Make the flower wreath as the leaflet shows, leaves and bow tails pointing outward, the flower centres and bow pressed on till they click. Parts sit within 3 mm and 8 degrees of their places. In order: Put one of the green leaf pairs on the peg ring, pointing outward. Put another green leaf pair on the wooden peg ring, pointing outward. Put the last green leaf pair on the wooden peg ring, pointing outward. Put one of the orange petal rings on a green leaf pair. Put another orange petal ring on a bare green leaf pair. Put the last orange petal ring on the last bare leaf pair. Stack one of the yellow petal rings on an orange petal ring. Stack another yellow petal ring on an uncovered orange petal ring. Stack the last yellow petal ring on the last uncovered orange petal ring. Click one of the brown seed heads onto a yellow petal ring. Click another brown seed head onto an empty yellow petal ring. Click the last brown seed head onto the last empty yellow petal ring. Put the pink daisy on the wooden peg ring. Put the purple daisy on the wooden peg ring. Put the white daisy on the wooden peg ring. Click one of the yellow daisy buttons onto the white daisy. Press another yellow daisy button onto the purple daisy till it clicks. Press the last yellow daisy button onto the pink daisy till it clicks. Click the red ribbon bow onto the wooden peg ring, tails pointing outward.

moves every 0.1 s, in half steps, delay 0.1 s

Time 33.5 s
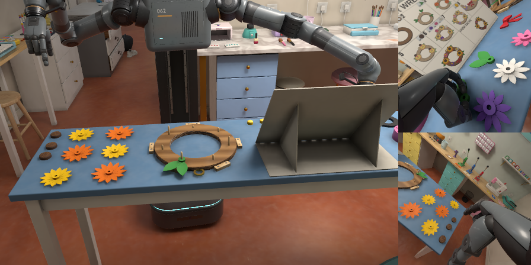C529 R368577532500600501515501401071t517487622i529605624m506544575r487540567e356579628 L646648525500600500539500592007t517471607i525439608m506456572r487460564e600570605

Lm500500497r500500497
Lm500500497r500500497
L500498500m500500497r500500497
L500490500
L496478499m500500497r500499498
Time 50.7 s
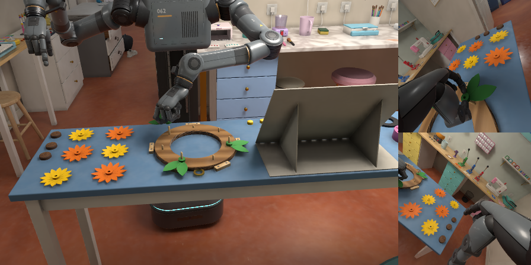C529 R368577532500600501515501401071t517487622i529605624m506544575r487540567e356579628 L472631508500600500571500570006t517470608i525439609m506455564r486458556e569580569

L504512498497498508500
L502510497
L501510498499500502500
L498512499
L500512500
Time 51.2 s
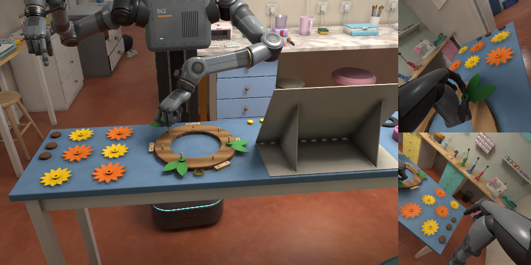C529 R368577532500600501515501401071t517487622i529605624m506544575r487540567e356579628 L473634507495600498571505570006t517470608i525439609m506455564r486458556e570583572

L502510501
L502510501
L500512500
L500512500i499509495
L500510500
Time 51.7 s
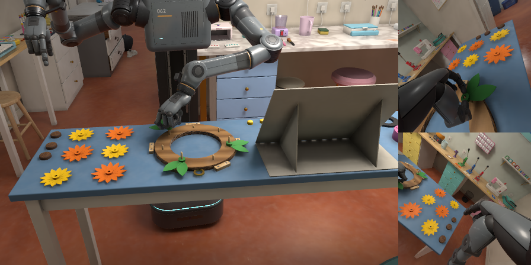C529 R368577532500600501515501401071t517487622i529605624m506544575r487540567e356579628 L473637508495600498571505570006t517470608i525439609m506455564r486458556e570585572

L500510500
L500510500
L500510500
L500512500
L500512500
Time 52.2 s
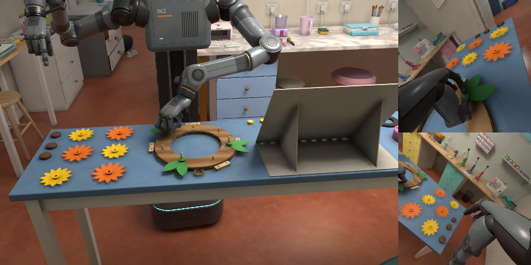C529 R368577532500600501515501401071t517487622i529605624m506544575r487540567e356579628 L473640507495600498571505570006t517470608i525439609m506455564r486458556e569586573

L502510501
L502510501
L500508500
L500504500t501495498i500505497
L500502500t500499500i500501500
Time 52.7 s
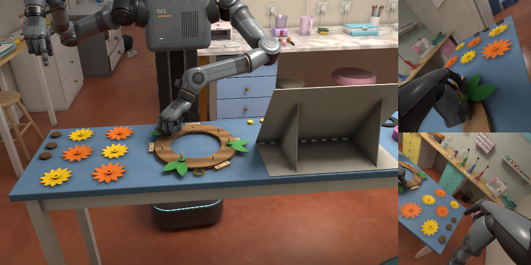C529 R368577532500600501515501401071t517487622i529605624m506544575r487540567e356579628 L473643508495600498571505570006t517470608i525439609m506455564r486458556e569587573

Lt500501500i500499500
Lt500502500i500498500
Lt500502500i500498500
Lt500503500i500497500
Lt500505500i500494500m500501504r500501503
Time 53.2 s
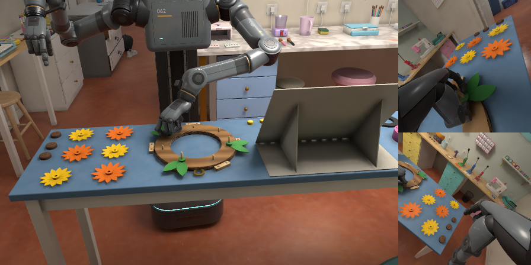C529 R368577532500600501515501401071t517487622i529605624m506544575r487540567e356579628 L473643508495600498571505570010t517472608i525437609m506455564r486458556e569587573

Lt501503499i501493500m500501507r500501505
Li500496500m500501507r500500506
Lt500499500i500499500m500500506r500501506
L500498500i500501500m500500504r500501505
L500494500m500500503
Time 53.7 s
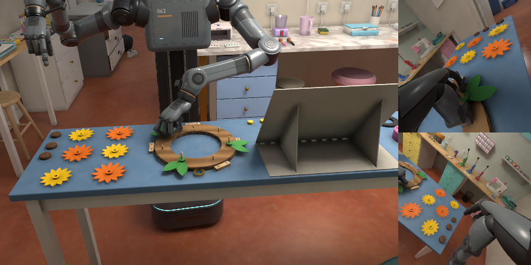C529 R368577532500600501515501401071t517487622i529605624m506544575r487540567e356579628 L473644508495600498571505570016t517476607i526431609m506457572r487459563e569587573

L501492498
Lr500500501
L500498500
hold
hold
R509504494t500505501i499490501 L500490503
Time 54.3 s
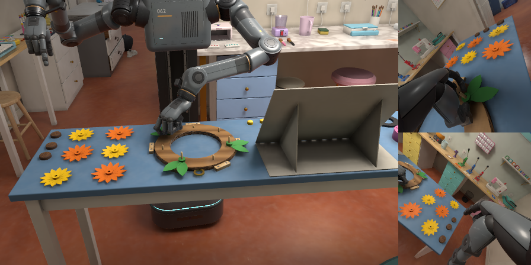C529 R368577532500600501515501401071t517487622i529605624m506544575r487540567e356579628 L473642507495600498571505570015t517475608i526432609m506457574r487460567e569587573

R521512488t500510502i499485501 L502478501
R540522480t500511501i499485496 L504460501500496500500
R557532470t500511499i499487489 L513446502503492500500e516474495
R572542461t500511494i499487486 L544450505503480500500e536476512
R579550457498504499500t500513487i499489490 L576464509503470500500t500498500i500502501e552486534
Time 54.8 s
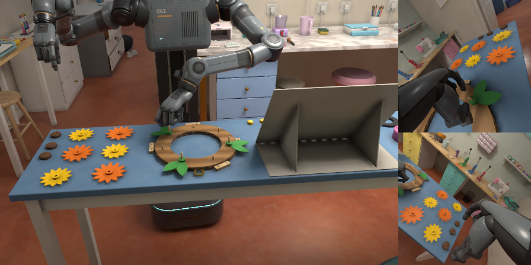C529 R380584525500600502515502401042t517504622i527580614m506544575r487540567e354577625 L477632508495600498565505576015t517475608i526432609m506457575r487459567e574582574

R584554458497506500500t500512486i499490495 L593480512503466500500i500502499e557492547
R584556458497506500500t500510490i499491498 L596488515501464498500i500502500e556492552
R579560457498506499500t500510495 L595492513501464498500t501498499i500502499
R577564457498506499500t500510499i500495500 L596492512503464500500t500500499i500500501
R574566461498504499500t500504500 L595494513503464500500t500501500
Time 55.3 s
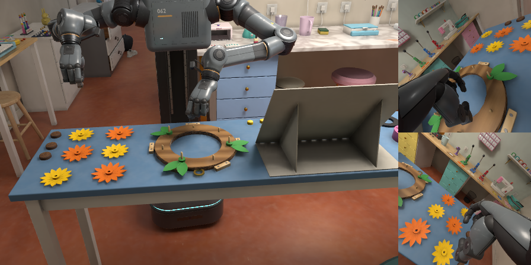C529 R402600513499600501509501400017t517522608i526568609m506544575r487540567e351569612 L503627512496600498536503593011t518473607i526434608m506457575r487459567e588580588

R574570465498504499500t500501500 L595494513504464498500
R571576475t500501500 L596494512504464498500
R562582487t500503500 L596494512501464498500e535472551
R546586512t500501499i500498499 L595494513501464498500e531466548
R532588537t500502500i500501500 L595494513501464498500
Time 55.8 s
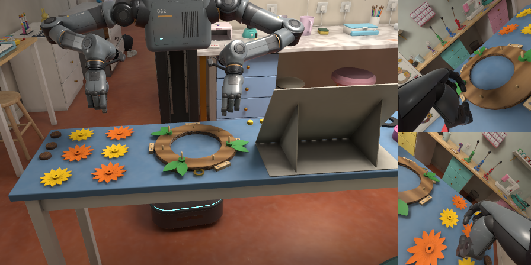C529 R418619508499600501507501400013t517525608i526566609m506544575r487540567e353568598 L527626515497600498506502600012t517474607i526434609m506457575r487459567e597575600

R525582544t500501500i500501500 L592492514501464498500
R522572537 L594492515501464498500
R516552522498500499500 L595494513503464500500
R512534511 L596494512504464498500
R506516505 L594494511502464497500e512458531
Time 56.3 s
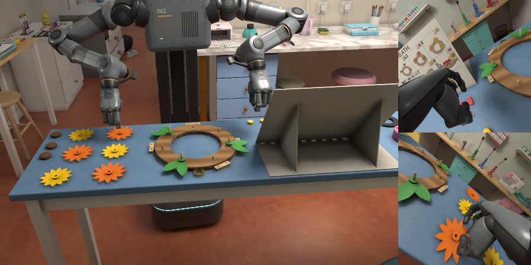C529 R424639517500600500506500400012t517526608i526566609m506544575r487540567e356582603 L556624519498600500468500595012t517474607i526434609m506457575r487459567e604564615

L593494512501464498500
L595496513501464498500
L592500514501466498500
L583502509500468497500
L571508508501472498500
